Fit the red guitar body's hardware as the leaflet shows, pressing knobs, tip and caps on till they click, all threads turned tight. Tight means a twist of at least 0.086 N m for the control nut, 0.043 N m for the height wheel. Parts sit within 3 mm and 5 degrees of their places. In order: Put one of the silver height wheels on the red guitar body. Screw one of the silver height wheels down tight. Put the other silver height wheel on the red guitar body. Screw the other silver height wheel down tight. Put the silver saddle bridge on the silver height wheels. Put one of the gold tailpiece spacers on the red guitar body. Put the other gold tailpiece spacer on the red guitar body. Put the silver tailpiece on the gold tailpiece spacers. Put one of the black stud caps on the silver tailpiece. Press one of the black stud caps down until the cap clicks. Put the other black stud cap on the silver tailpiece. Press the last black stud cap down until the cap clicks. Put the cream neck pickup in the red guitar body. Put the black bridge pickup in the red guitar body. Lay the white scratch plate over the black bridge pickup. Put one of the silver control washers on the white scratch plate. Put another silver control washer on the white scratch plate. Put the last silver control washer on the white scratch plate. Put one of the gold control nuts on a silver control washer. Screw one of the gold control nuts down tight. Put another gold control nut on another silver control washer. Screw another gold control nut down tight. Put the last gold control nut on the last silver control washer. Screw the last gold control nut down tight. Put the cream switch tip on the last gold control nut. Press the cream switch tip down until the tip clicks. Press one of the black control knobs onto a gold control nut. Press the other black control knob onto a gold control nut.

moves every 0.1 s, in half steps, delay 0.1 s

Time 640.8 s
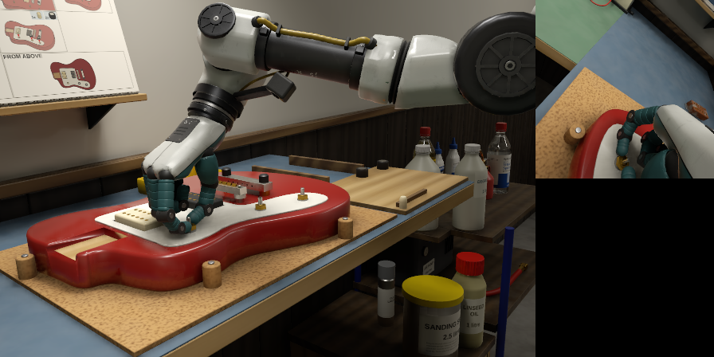C514 R477547395500600500427500432000t511535607i525557609m507544570r490541562l478541557e563500379

Ri496495497
Rt506505497i497495497
Rt505506497i497495497
Rt505506497
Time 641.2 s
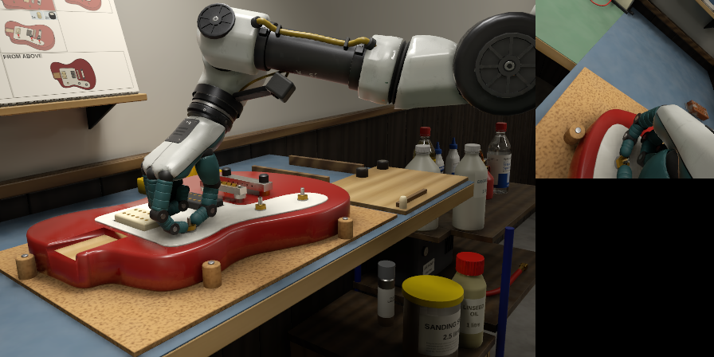C514 R477547395500600500427500432002t516534607i521558609m507544570r490541562l478541557e563500379

Rt502499500i498500499
Rt502498500i499503499
Rt502497499i499505499
Rt500498500i501504500
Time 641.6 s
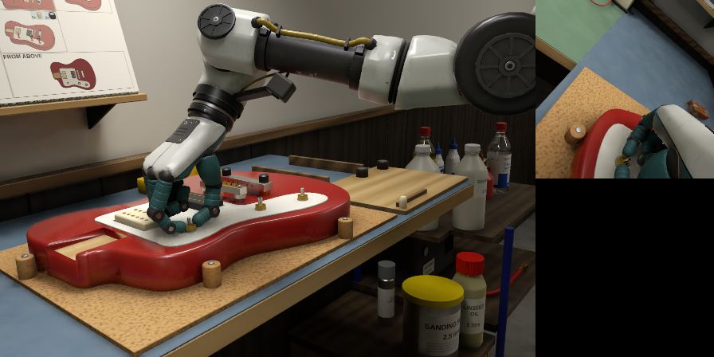C514 R477548395501600500427500432004t519533606i518560608m507544570r490541562l478541557e563500379

Rt495499500i505501500
Rt490501500i509498500
Rt489502500i509496500
Rt493503500i505495499
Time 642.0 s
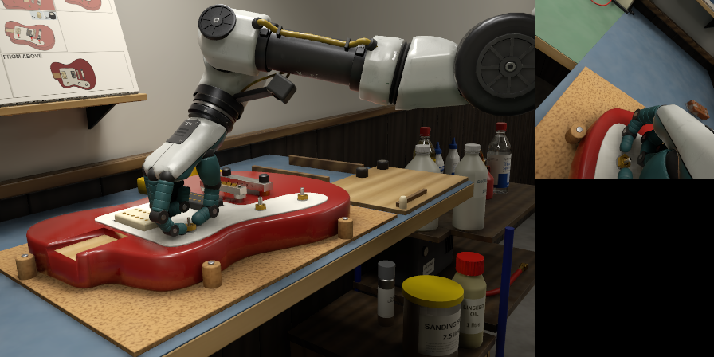C514 R477548395500600500427500432005t510532606i527561608m507544570r490541562l478541557e563500379

Rt499504500i500494499
Rt504507499i497493498
Rt505508498i495493498
Rt505505499
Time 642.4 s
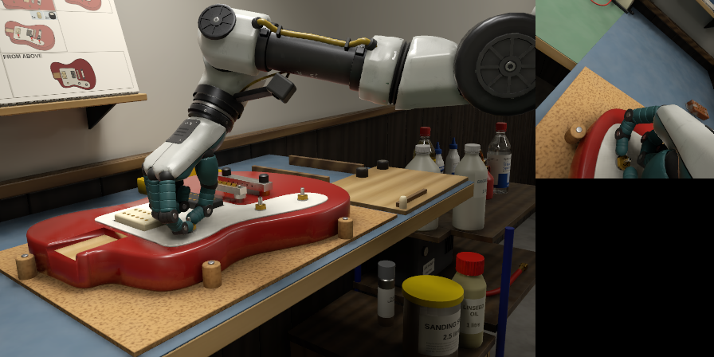C514 R477547395500600500427500432000t509536607i527556608m507544570r490541562l478541557e563500379

hold
Rt506504498i497495497
Rt506504497i496495497
Rt507505497
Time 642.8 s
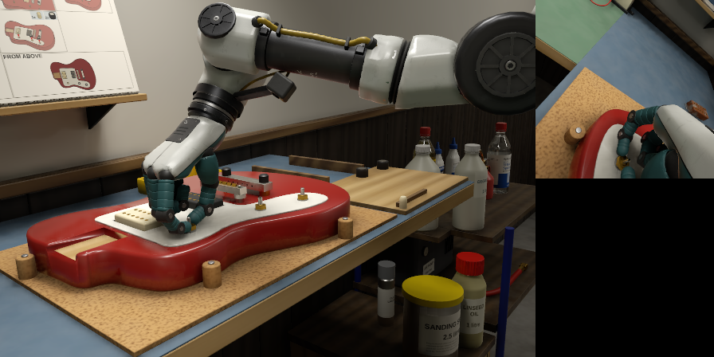C514 R477547395500600500427500432001t512535607i524557609m507544570r490541562l478541557e563500379

Rt506505497i496495497
Rt506506497i497495497
hold
Rt504506497
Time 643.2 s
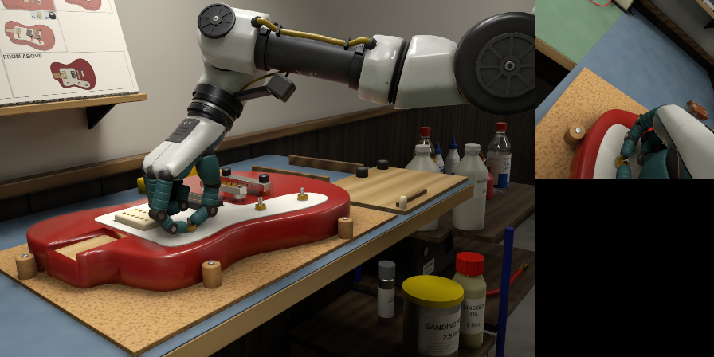C514 R477547395500600500427500432002t517534607i519558609m507544570r490541562l478541557e563500379

Rt502499499i499501499
Rt502497499i499504499
R502498496i499505499
Rt497498500i503503500
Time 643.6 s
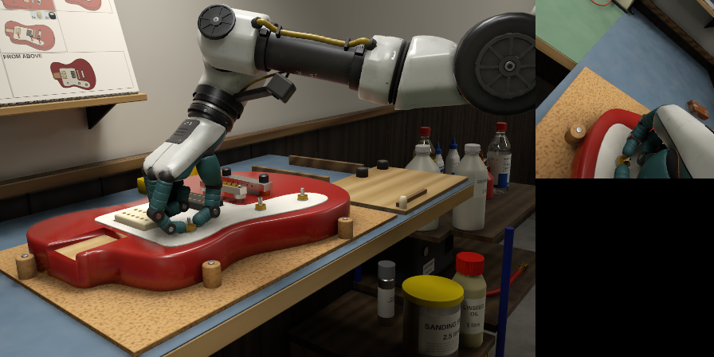C514 R477548395501600500427500432006t519532606i518562608m507544570r490541562l478541557e563500378

Rt492500500i507500500
Rt489502500i510497500
Rt491502501i507495500
Rt496504500i502495499
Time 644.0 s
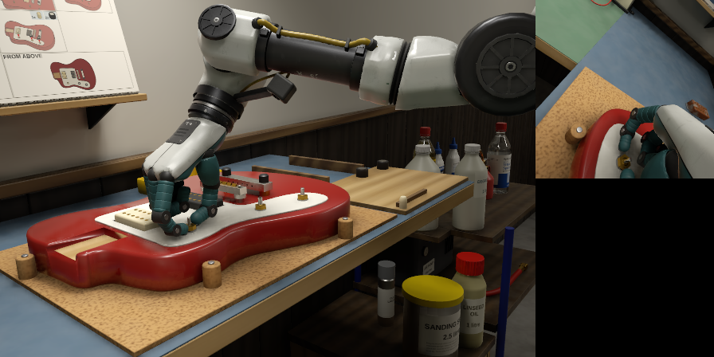C514 R477548395500600500427500432004t508533606i528560608m507544570r490541562l478541557e563500378

Rt502506499i497493498
Rt505508498i495492498
Rt506505499
Ri497495498
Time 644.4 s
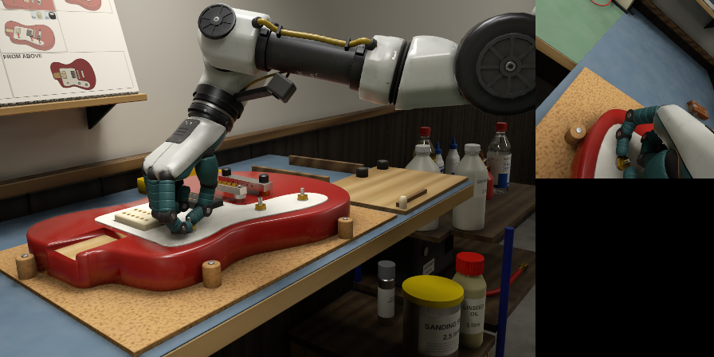C514 R477547395500600500427500432000t509536607i526556609m507544570r490541562l478541557e563500378

Rt506505498i497495497
Rt506505497i496496497
Rt507505497
Ri496495496
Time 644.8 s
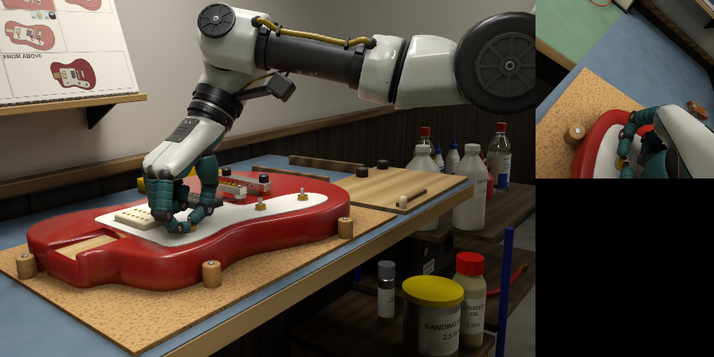C514 R477547395500600500427500432001t513535607i523557609m507544570r490541562l478541557e563500378

Rt506505497i497495497
Rt505506497i497495497
Rt505506497
Rt503499499i499500499
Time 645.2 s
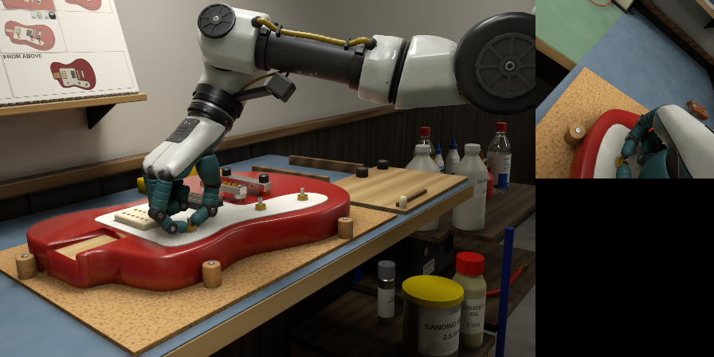C514 R477547395500600500427500432002t517534607i518558609m507544570r490541562l478541557e563500379

Rt503498499i500503499
Rt502497500i500504500
Rt498498500i501504500
Rt493499500i505501500
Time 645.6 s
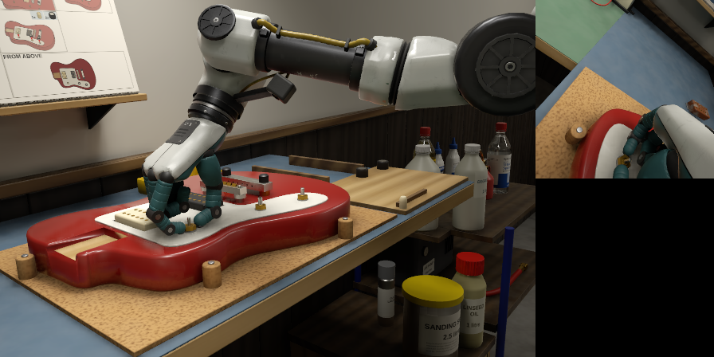C514 R477548395501600500427500432006t520532606i518562608m507544570r490541562l478541557e563500378

Rt489501500i509498500
Rt490502500i509496500
Rt495503500i505495499
Rt500505500i499494499
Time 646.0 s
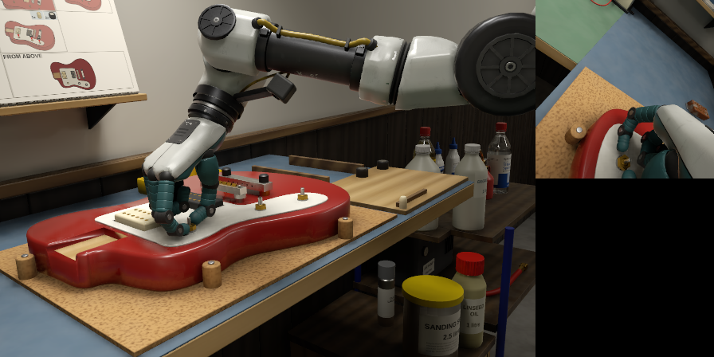C514 R477548395500600500427500432003t508533606i529559608m507544570r490541562l478541557e563500378

Rt504507499i496493498
Rt505507498i495493498
Rt506505498i497495498
Ri497495497
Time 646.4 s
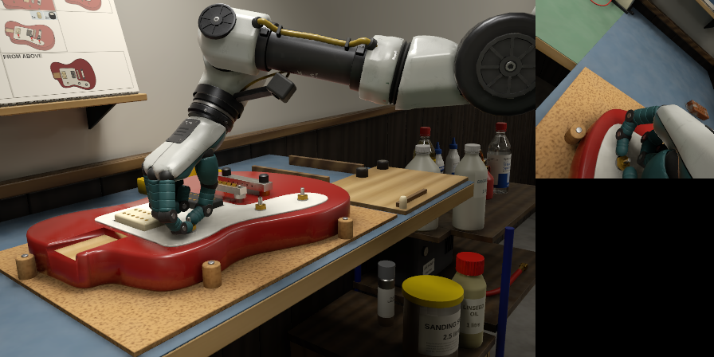C514 R477547395500600500427500432000t509536607i526556609m507544570r490541562l478541557e563500378

Rt506505497i496495497
Rt506505497
Rt507505497i496496497
Ri496495497
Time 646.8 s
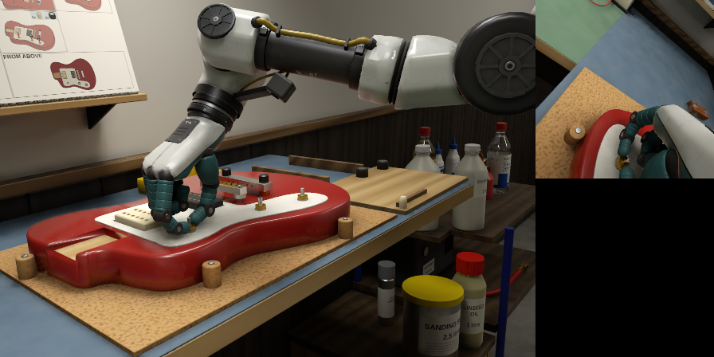C514 R477547395500600500427500432001t513534607i523557609m507544570r490541562l478541557e563500378

Rt506506497
hold
Rt504506497i500494497
Rt502499499i499502499
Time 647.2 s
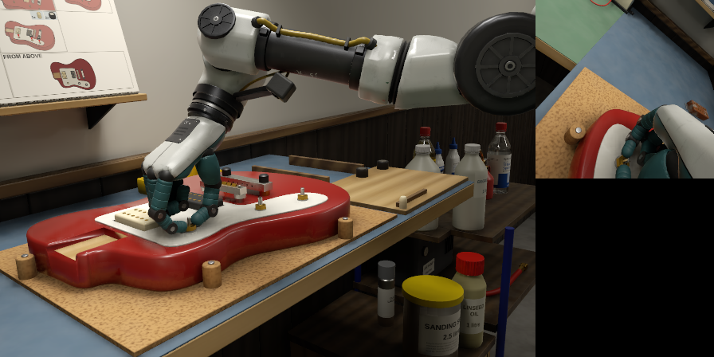C514 R477547395500600500427500432002t517534607i519558609m507544570r490541562l478541557e563500378

Rt502497499i499505499
Rt501497500
Rt496498500i504502500
Rt491501500i508499500
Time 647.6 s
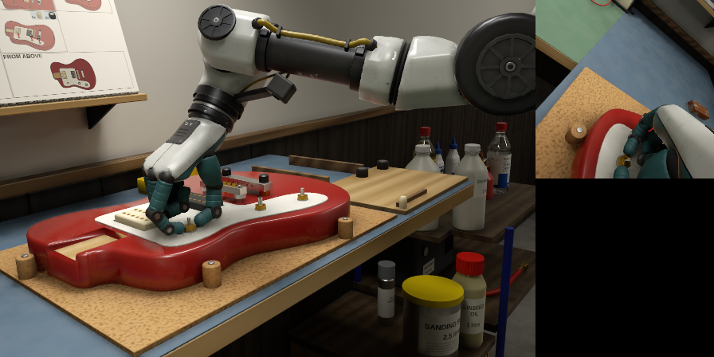C514 R477548395501600500427500432007t519531606i518562608m507544570r490541562l478541557e563500378

Rt489502500i510496500
Rt492503500i506496500
Rt498504500i501495499
Rt503507499i497493498
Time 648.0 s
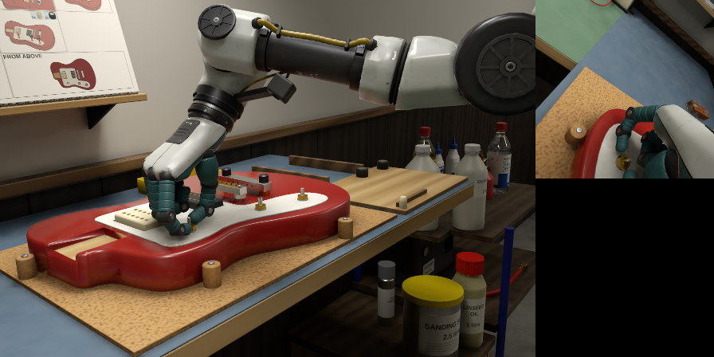C514 R477548395500600500427500432002t507534606i528558608m507544570r490541562l478541557e563500378

Rt505508498i495492497
Rt505505499
Rt506504498i497495498
Rt506504498i496495498
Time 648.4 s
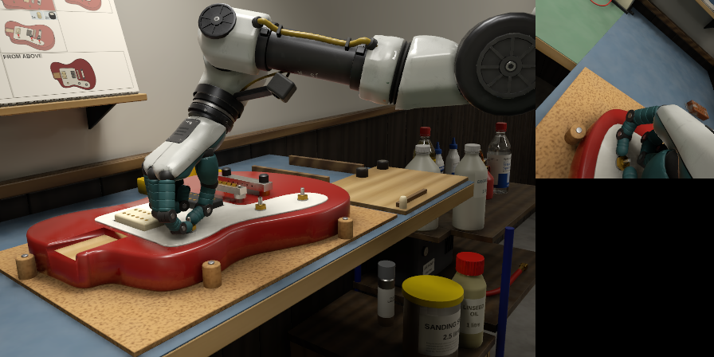C514 R477547395500600500427500432000t509536607i526556608m507544570r490541562l478541557e563500378

Rt506504497i496495497
Rt507505497i496496497
Ri496495497
Rt506506497
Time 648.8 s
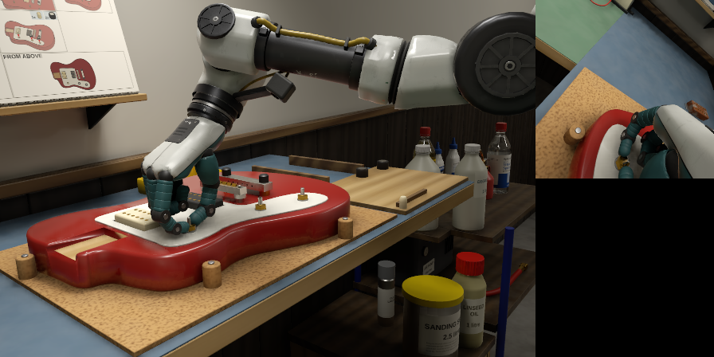C514 R477547395500600500427500432002t515534607i521557609m507544570r490541562l478541557e563500378

Rt505506497i498495497
hold
Rt502499499i499501499
Rt502498499i499504499
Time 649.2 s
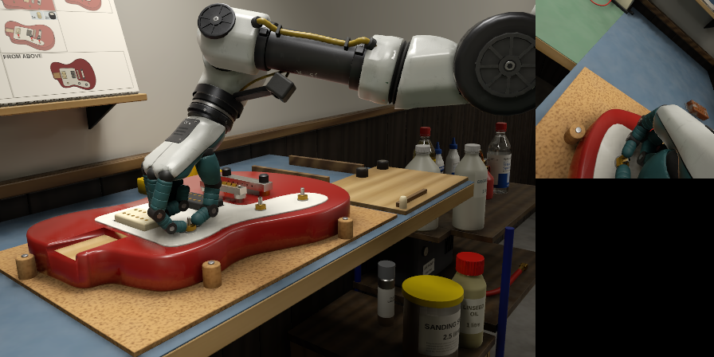C514 R477547395500600500427500432002t518534606i518558609m507544570r490541562l478541557e563500379

Rt501497500i499505500
Rt498498500i502503500
Rt493500500i506500500
Rt490502500i510497500
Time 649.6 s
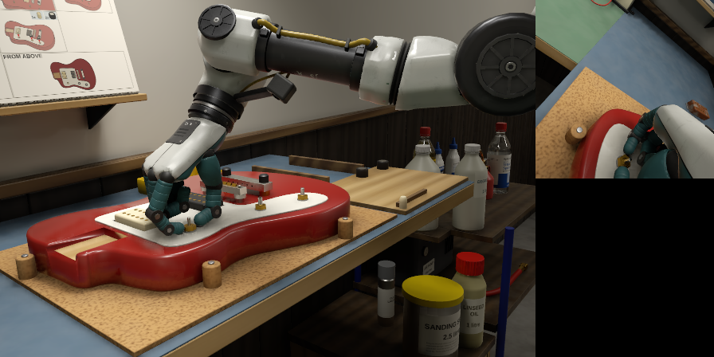C514 R477548395500600500427500432007t516531606i521563608m507544570r490541562l478541557e563500378

Rt490502501i508496500
Rt496503500i504495499
Rt501505499i498494498
Rt505508498i496492498
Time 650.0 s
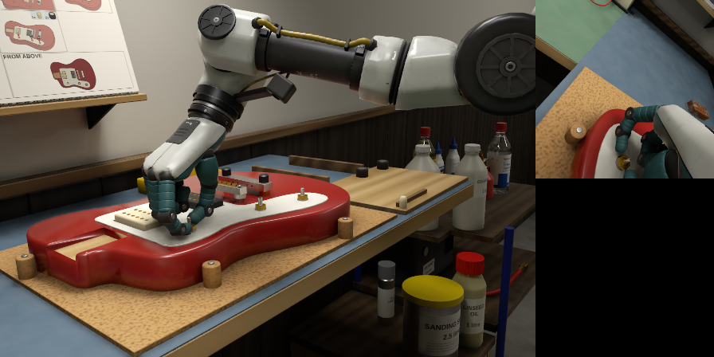C514 R477548395500600500427500432000t508535606i528557607m507544570r490541562l478541557e563500378

Rt506506499i496494498
hold
Rt506505498i496496498
hold
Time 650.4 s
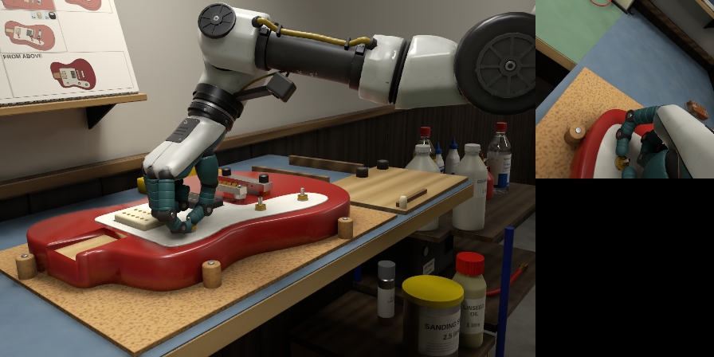C514 R477547395500600500427500432000t510535607i526556609m507544570r490541562l478541557e563500379

Rt506505497i496495497
Rt506505497i496495497
Rt507505496i496495496
hold
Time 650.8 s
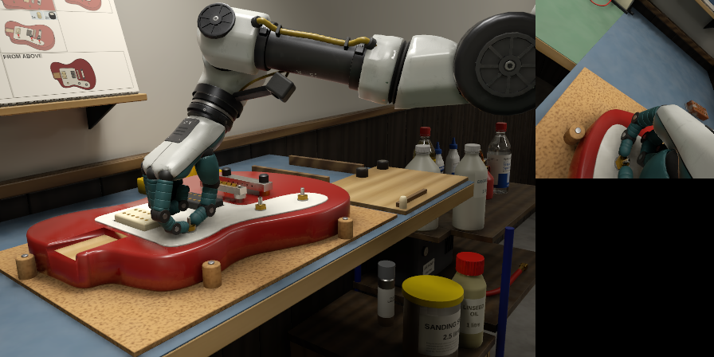C514 R477547395500600500427500432002t515534607i521558609m507544570r490541562l478541557e563500378

Rt505506497i499495497
Rt502499500i499500500
Rt502499500i499503500
Rt502497500i499505500
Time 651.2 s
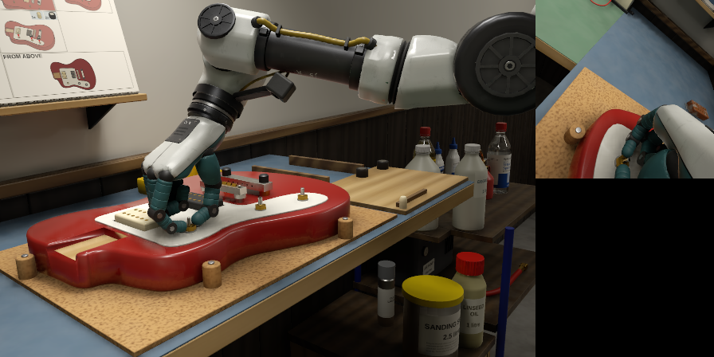C514 R477548395500600500427500432003t518533606i518559609m507544570r490541562l478541557e563500378

Rt499498500i500504500
Rt495499500i505501500
Rt491501500i509498500
Rt489502500i509496499
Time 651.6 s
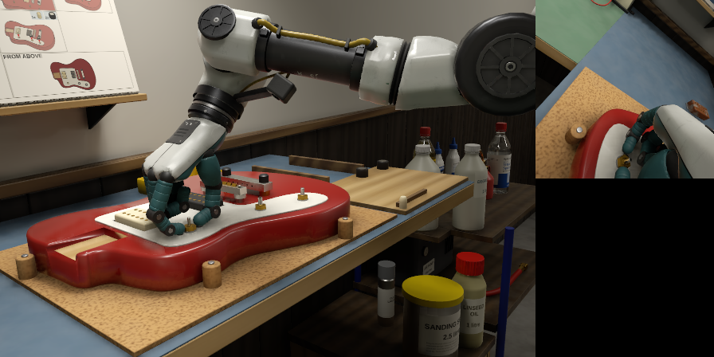C514 R477548395500600500427500432006t514532606i523562609m507544570r490541562l478541557e563500378

Rt493503500i505496499
Rt499505500i500494499
Rt504507498i496493498
Rt505507498i495492498
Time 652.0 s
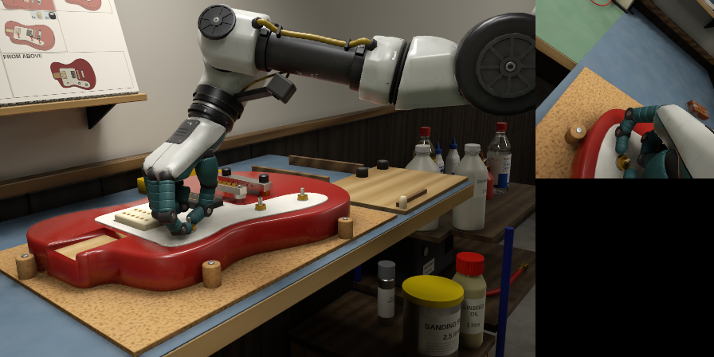C514 R477548395500600500427500432000t508536606i527556608m507544570r490541562l478541557e563500378

Rt506505498i497495498
Ri497495498
Rt506505497
Rt506505497i496496497
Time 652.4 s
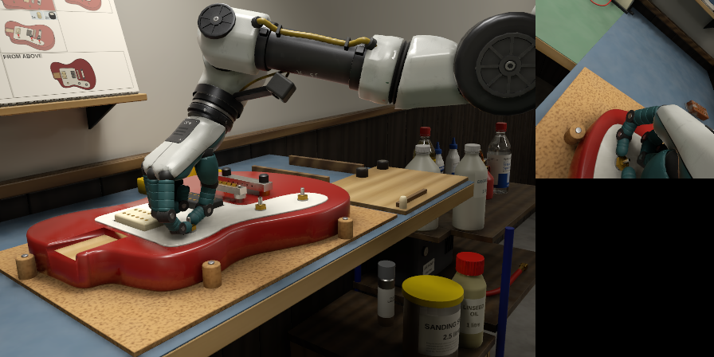C514 R477547395500600500427500432000t511535607i525556609m507544570r490541562l478541557e563500378

Rt507505497i496496497
Rt507505497i496495497
Ri496495497
Rt505506497
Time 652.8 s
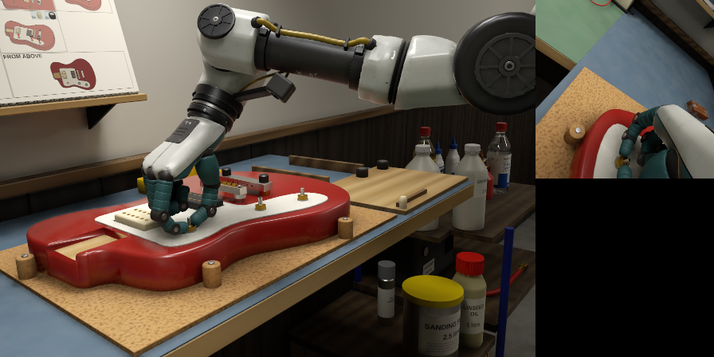C514 R477547395500600500427500432002t516534607i520558609m507544570r490541562l478541557e563500379

hold
Rt502499499i499501499
Rt502498499i500504499
Rt501497499i500505499
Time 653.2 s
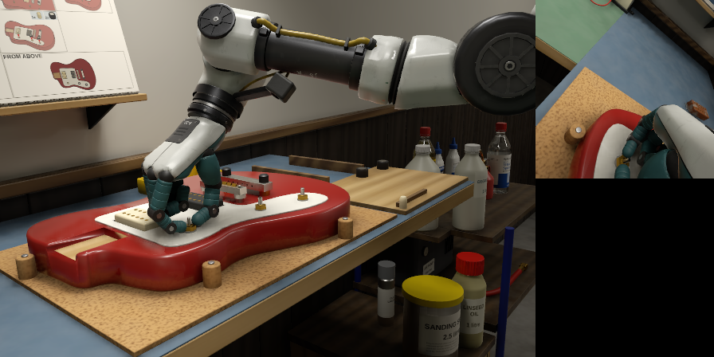C514 R477548395501600500427500432004t519533606i518560608m507544570r490541562l478541557e563500378

Rt497498500i503503500
Rt492500500i507500500
Rt489502500i509497500
Ri507495500
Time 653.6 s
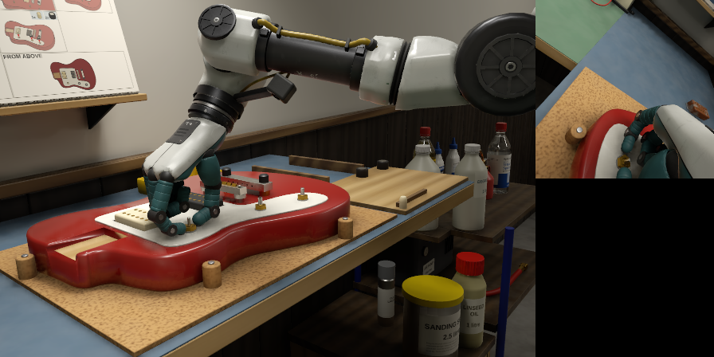C514 R477548395500600500427500432006t511532606i525562608m507544570r490541562l478541557e563500378

Rt497503500i503495499
Rt502506500i498493499
Rt505508499i496492498
Rt505506499i496494498
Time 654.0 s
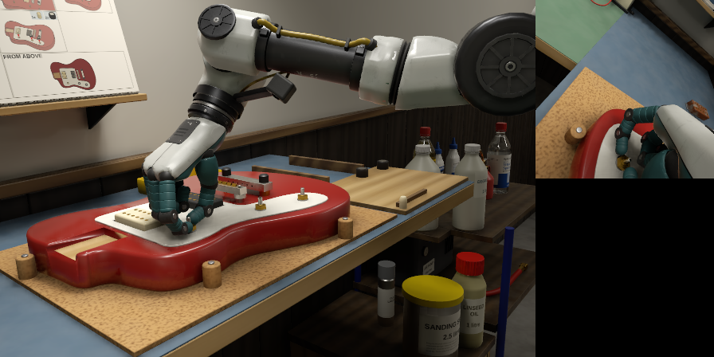C514 R477548395500600500427500432000t509536607i527555608m507544570r490541562l478541557e563500378

Rt505505498
Rt506504498i496496497
Rt506504497i495496497
Rt507505497
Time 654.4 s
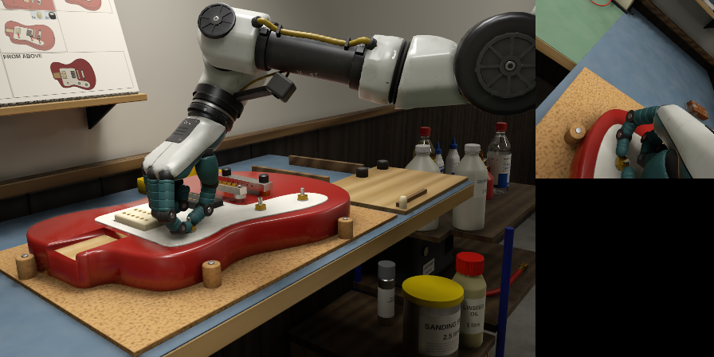C514 R477547395500600500427500432001t512535607i524556609m507544570r490541562l478541557e563500378

Rt506505497i496495497
Rt506506497i497495497
Rt505506497
Rt505506497
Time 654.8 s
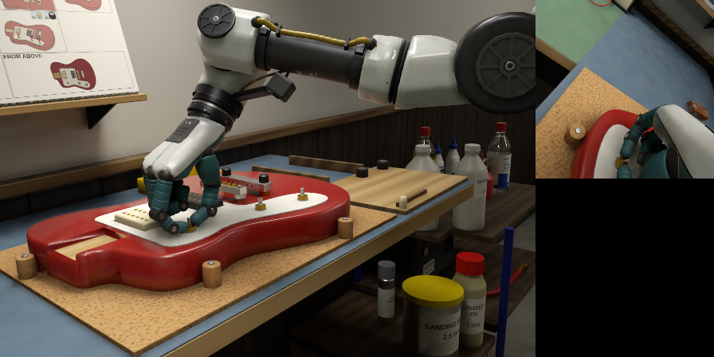C514 R477547395500600500427500432002t516534607i519558609m507544570r490541562l478541557e563500378

Rt503499499i499500499
Rt502498499i499503499
Rt501497499i499505499
Rt498498500i501504500
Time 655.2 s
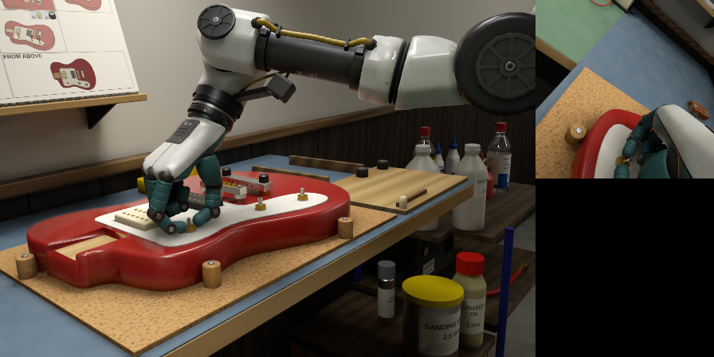C514 R477548395501600500427500432005t519532606i518561608m507544570r490541562l478541557e563500378

Rt494500500i506501500
Rt490501501i509498500
Rt490502501i509496500
Rt494503500i504495500
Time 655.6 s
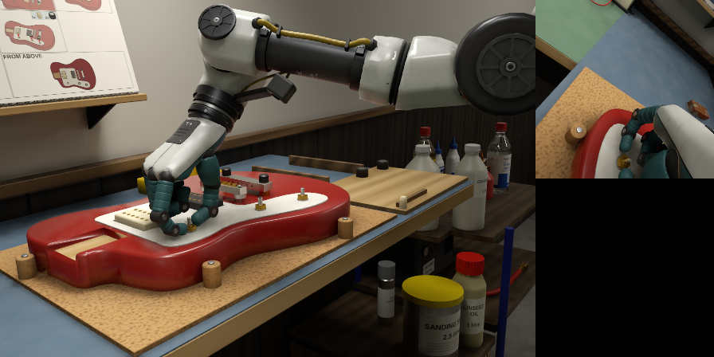C514 R477548395500600500427500432005t509532606i527560608m507544570r490541562l478541557e563500378

Rt500505499i499494499
Rt505508498i496492498
Rt505508498i495493497
Rt505505499i496495498
